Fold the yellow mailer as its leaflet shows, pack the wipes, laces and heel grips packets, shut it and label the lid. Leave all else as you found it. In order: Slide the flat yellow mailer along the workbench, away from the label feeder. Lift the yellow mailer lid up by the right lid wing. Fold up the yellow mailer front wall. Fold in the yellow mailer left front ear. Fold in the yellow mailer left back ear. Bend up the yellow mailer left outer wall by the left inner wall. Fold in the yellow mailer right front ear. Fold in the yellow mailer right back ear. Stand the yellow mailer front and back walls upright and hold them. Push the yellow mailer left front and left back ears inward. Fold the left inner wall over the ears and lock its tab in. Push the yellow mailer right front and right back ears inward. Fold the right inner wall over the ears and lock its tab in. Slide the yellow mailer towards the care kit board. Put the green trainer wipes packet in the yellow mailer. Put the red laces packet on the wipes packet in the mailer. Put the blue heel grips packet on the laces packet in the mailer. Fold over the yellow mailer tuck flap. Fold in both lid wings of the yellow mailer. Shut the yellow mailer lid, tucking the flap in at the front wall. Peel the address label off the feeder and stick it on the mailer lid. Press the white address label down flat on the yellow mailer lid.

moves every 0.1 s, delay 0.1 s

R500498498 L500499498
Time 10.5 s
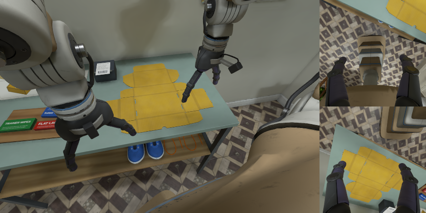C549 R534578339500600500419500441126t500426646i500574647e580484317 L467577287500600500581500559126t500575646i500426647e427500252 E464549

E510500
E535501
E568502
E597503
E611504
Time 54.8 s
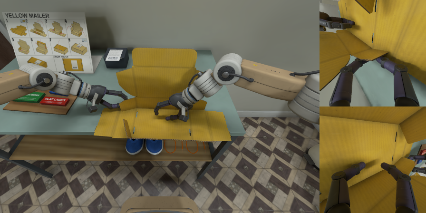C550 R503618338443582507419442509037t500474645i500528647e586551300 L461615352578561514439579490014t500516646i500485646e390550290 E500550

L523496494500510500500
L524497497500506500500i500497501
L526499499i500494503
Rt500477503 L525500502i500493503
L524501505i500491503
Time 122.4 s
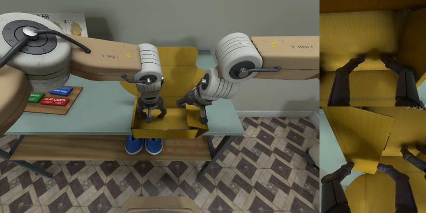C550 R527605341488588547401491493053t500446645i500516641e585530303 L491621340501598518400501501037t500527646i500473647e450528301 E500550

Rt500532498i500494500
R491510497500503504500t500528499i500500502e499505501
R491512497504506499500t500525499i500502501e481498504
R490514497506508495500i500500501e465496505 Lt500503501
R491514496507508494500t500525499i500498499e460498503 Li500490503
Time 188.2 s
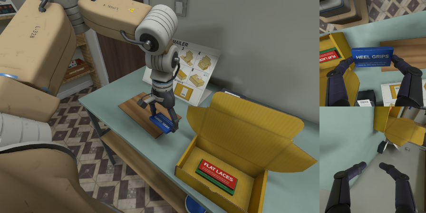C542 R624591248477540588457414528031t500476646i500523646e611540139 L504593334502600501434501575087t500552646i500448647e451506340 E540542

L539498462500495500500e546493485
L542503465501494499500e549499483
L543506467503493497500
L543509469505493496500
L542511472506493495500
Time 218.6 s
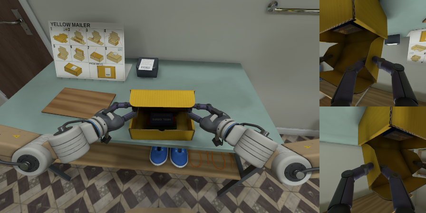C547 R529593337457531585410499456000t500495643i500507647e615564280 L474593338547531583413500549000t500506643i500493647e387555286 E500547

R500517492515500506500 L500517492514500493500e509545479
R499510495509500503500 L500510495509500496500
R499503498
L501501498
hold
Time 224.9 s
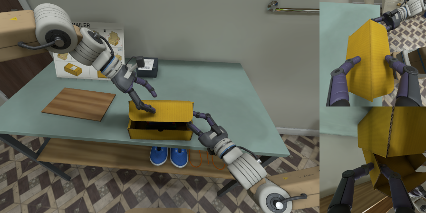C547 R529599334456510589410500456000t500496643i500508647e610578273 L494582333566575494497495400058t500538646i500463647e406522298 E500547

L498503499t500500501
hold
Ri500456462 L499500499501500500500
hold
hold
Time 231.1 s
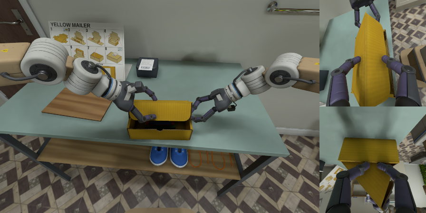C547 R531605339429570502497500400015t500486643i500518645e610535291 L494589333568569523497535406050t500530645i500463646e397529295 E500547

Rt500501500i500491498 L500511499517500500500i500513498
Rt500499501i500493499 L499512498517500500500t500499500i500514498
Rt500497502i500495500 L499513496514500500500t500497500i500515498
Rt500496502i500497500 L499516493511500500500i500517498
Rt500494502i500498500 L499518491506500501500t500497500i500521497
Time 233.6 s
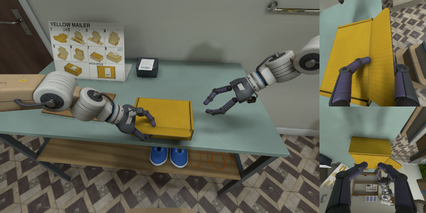C547 R544593339430571502496500400023t500480646i500520646e617528285 L494606323568571518497526404010t500514643i500488642e395539294 E500547

L499514497t500505502i500494504
L499514498i500494504
Lt500503501i500494505
Li500494505
hold
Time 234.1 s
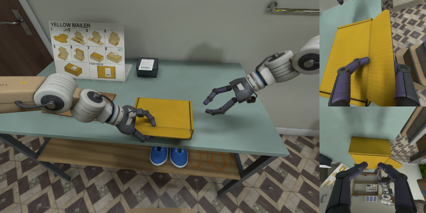C547 R544593339430571502496500400023t500480646i500520646e617529286 L494606323569570518497527404018t500520646i500485641e395540295 E500547

Lt500501500i500493506
hold
L499511499498500502500t500502500i500492506
L499507499498500501500t500506500i500488506e504500502
L499503499499500501500t500507500i500487506
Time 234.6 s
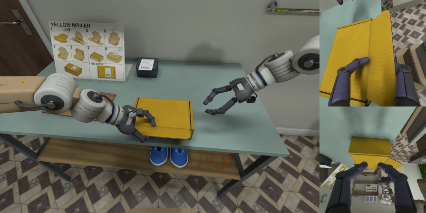C547 R544593339430571502496500400023t500480646i500520646e617529286 L494606323569571518497527404021t500522646i500485641e395540295 E500547

L499500499t500506500i500486505
L500496500500500500500t500499500i500489506
L501493500500500499500t500499500i500495504
L501491499t500493499i500509499
Lt500487496i500521493
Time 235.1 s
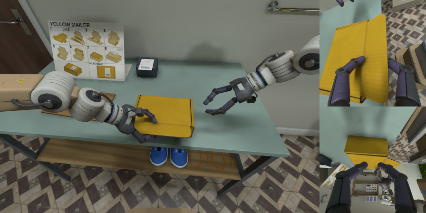C547 R544593338430571502497500400023t500480646i500520646e617528285 L494604322569570518497527404036t500527646i500474647e395539294 E500547

Lt500492498i500515495
Lt500499500i500506499
L499500499t500504501i500499500
Lt500504501i500498501
R496501495500501502500t500503499i500497499 Li500497501
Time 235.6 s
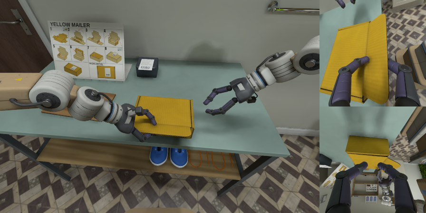C547 R544593338430571502496500400023t500480646i500520646e617528285 L494604322569570518497527404021t500522645i500484644e394538294 E500547

R490506488501502505500t500507498i500491497 Lt500502501i500495502
R486509483501503508500t500504499i500495499 Lt500504501i500492502
R484509481501504509500t500511496i500484494 Lt500504501i500492501
R484509482501504509500t500501500i500500501 Lt500505501i500492501
R485511485501503508500t500508497i500489496 Lt500503500i500493500
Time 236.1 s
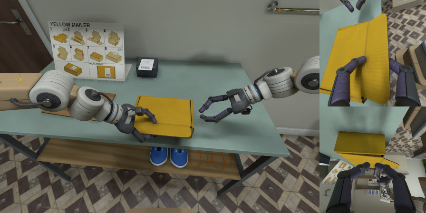C547 R538597332422562507491500400004t500488643i500509643e622535281 L494604322569570518497527404034t500527646i500476646e394538294 E500547

R488513490500502505500t500498502i500502502 Li500493501
R491516494500501503500t500496503i500506503 Li500494501
R495515497t500494503
R498513499 Li500498500
R499508499
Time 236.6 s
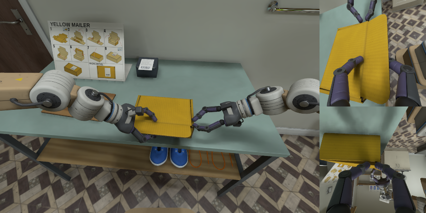C547 R533605329418557509489500401011t500486646i500513646e623543279 L494604322569570518497527404044t500529646i500469647e394538294 E500547

Li500502499
Rt500497501i500502501 Lt500498500i500505499
Lt500494499i500511498
R500507498499500498500i500503501 Lt500490497i500517496
Rt500496502 L499496501501500500500
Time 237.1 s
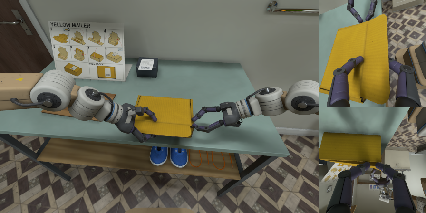C547 R533605329418556510489501401011t500486645i500514646e623544280 L494604323569570518497527404039t500527646i500471646e395538294 E500547

Ri500503502 L499490506502500500500t500494499i500510498
Ri500503502 L500484508503500500500t500500501i500502500
Rt500495502 L500481508503500499500t500500502i500498502
Ri500504502 L500480506504500499500t500510502i500489503
Rt500494502 L500481504504500499500t500511502i500490502
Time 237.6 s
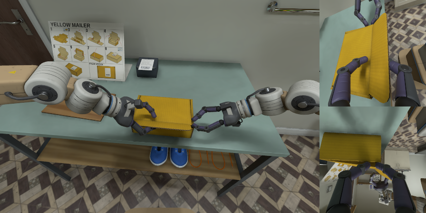C547 R533605329418556510489501401011t500486645i500514646e623543280 L494597326569569521497532405025t500522645i500480645e394536294 E500547

Rt500494503 L500488501503500500500t500510501
Ri500505502 Lt500506500
Rt500493503 Lt500502500
R499499499500500500500
Rt500492503 Lt500498500
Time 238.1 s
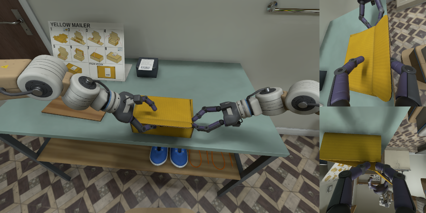C547 R533605329418556510489501401011t500486646i500514646e623543280 L494594327569568524497535406046t500534647i500471647e393533294 E500547

Ri500505502 Lt500497499
Ri500502501 Lt500496499
Ri500501500 Lt500496499
Rt500498500i500497499 Lt500497500
Rt500499500 L499498499
Ri500497499 L499495499501500500500t500498500
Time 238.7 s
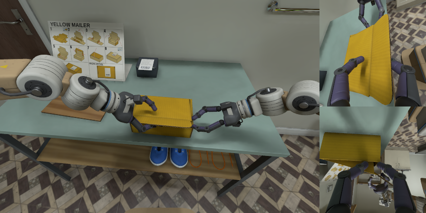C547 R533604329417555510489501401020t500481648i500518648e623543279 L494593327569568524497535406042t500530646i500471647e393533293 E500547

Rt500500499 L499490500502500500500t500499500
Rt500501499 L499484502504500499500
L500482504505500499500
Rt500502500 L500481505504500500500t500501500
R500499499t500502500 L501482505504500500500
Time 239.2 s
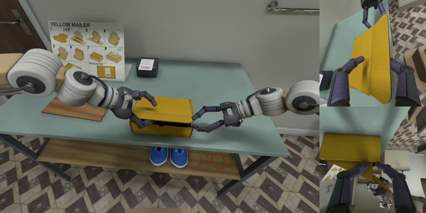C547 R533605329417556510489501401018t500482646i500516647e623543279 L494588328570566527498540408041t500529646i500471647e393531293 E500547

Rt500503500i500498499 L501481505504500499500
L500482506504500499500
L500482507504500500500
Rt500502500i500497499 L500482509504500500500
Rt500502499 L501483510503500499500
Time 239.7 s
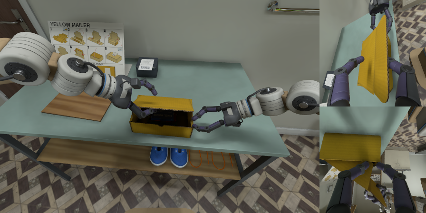C547 R533604329418556510489501401016t500484647i500516647e623543279 L494579332570564532498546411042t500530646i500471647e393527292 E500547

Ri500497499 L501485510502500499500e502491500
L500485509502500500500
L500487507502500500500t500499500
Rt500499500 L501489506502500500500
L500493504
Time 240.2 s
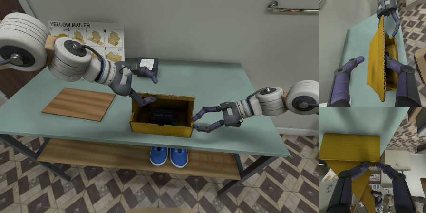C547 R533605329418556510489501401013t500486646i500515646e623543279 L495571337571562534498550413042t500530646i500471647e394522292 E500547

hold
L499498499
Rt500499501
hold
R499497499 L500497500
R499494500i500499500 L500496501
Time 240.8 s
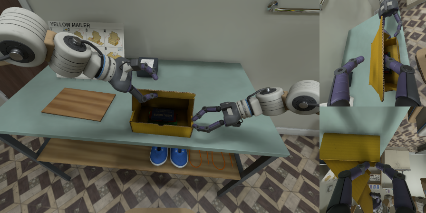C547 R533605329418556510489501401013t500485646i500514646e623543279 L495570339571562535498551414042t500530646i500471647e394522292 E500547

R499491500i500501500 L500495502
R499490500 L500494502
R496492500 L500495501
R492496500 Lt500499500
R491500500
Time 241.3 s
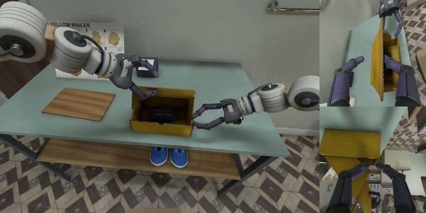C547 R532601330418556510489501401014t500484646i500515646e623542279 L495568340571562535498551414042t500530646i500471647e395521293 E500547

R493503501
R496505501 L499499499
R499507500t500500499 Lt500501500i500499500
R500505499 L499493495499502501500
R499502498 L499484489496504502500
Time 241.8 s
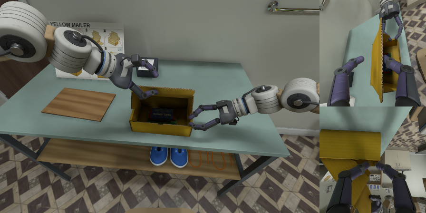C547 R530604330418556510489501401014t500484646i500515646e621544281 L495568340571562534498551414042t500530646i500471647e395521292 E500547

L500478488492504502500
L501477492489504503500
Rt500500501 L503481502488503503500
L504489513489501502500
L504497517491500501500
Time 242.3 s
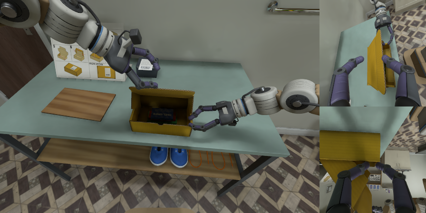C547 R530605330418556510489501401014t500484646i500515646e621544281 L496558338570569519490535407043t500530646i500470647e400513293 E500547

L504504517493500501500
L502509512495500500500
R500498499 L501512506497500500500
L500510502498500500500
hold
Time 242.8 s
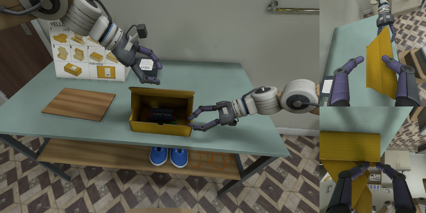C547 R530605330418556510489501401014t500484646i500515646e621544281 L498562345569572511489525404043t500530646i500470647e409514296 E500547

hold
hold
R498498501499500499500 L497502500499499501500
R497497503499500498500 L496506502497499501500
R497499503 L497507500
R499503501 L498505497
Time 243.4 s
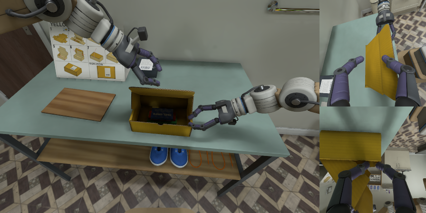C547 R529605331418557509489500401014t500484646i500515646e620543282 L497564345568573510490522403043t500530646i500470647e410515297 E500547

R500505499 L499503495500500500500
R500504498 L499503494
R500504498i500501501 L498505492
Rt500500499 L498507490e494503499
L499509488e495503499
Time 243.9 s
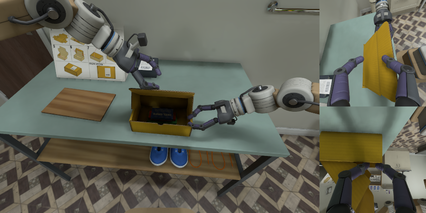C547 R529606332418557509489500401013t500484646i500514646e620544282 L497567344568573509490521403043t500530646i500470647e408517297 E500547

L498509488
L498509488
Ri500502502 L498509490
L498510491
Rt500500501i500503502 L499512491t500503501
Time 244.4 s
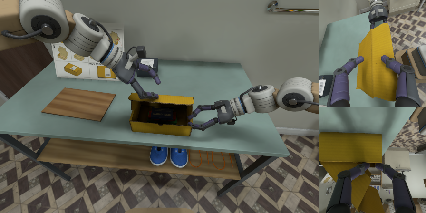C547 R529606332418557509489500401013t500485645i500514646e620544283 L496573338568573509490522403041t500528646i500470647e404519297 E500547

L499512494
L499512496501500500500t500504501
Rt500499500i500504502 L499512497505500500500
L499511497510500499500
L499511498514500498500
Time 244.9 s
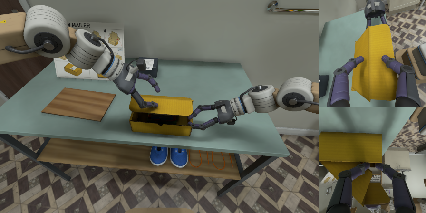C547 R529606332418557509489500401012t500485646i500514646e619544283 L496579336568572511490524403043t500530646i500470647e402523297 E500547

Ri500505502 L499510499517500498500
L500509501516500499500
L500509504514500499500e493509498
Ri500506502 L500510507510500499500
L500510509506500499500t500502500
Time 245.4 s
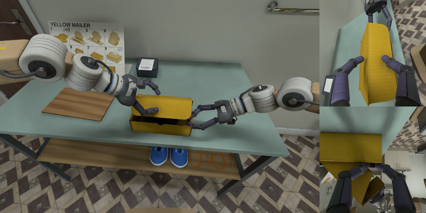C547 R529605332418557509489500401012t500484646i500513646e619544283 L496584337570565529491549413043t500531646i500470647e397529295 E500547

L501509511498500500500
L501507511490500501500
Ri500507503 L501505510488500501500
L500504508489499501500t500499500
L500502505493499501500t500498500
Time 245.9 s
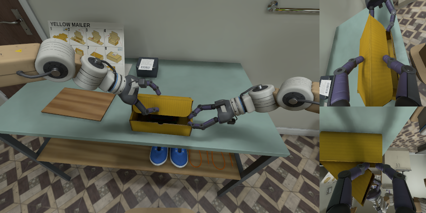C547 R529605332418557509489500401013t500484646i500514646e619544283 L497589342570567524490542410046t500533646i500470647e400531297 E500547

hold
Lt500497500
Lt500497500
R499503498 Lt500496500
R499500496i500507502
R499496494 Lt500496500
